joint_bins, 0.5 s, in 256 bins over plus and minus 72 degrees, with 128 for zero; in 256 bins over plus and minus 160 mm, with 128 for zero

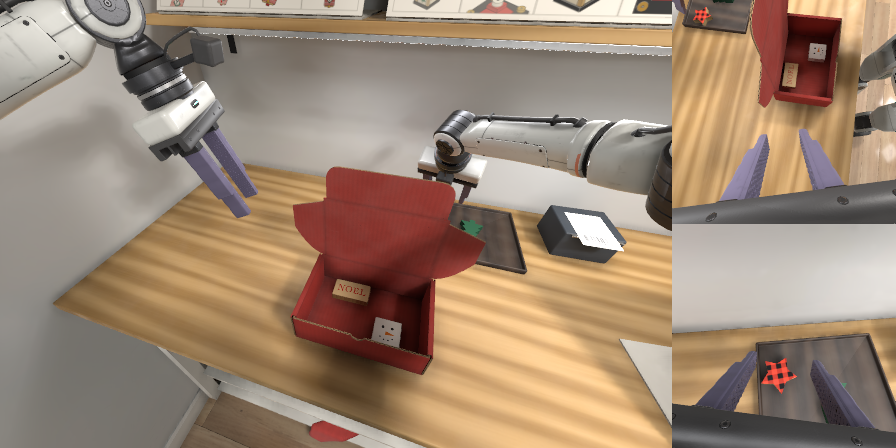R joints 97 21 -117 53 77 -61 73, 734 -289 83, 48 -29 -83, -52 -85 0, 78. L joints 95 40 -73 85 106 -96 -41, 509 152 230, 0 -34 -94, -100 0 0, 44. Torso joints 398. Base. Head 0 42. Camera 153 0 493, 74 0 -67, 0 -100 0

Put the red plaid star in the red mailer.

119 127 128 125 122 134 132 126 128 128 128 128 128 128 128 87 128 128 128 128 128 128
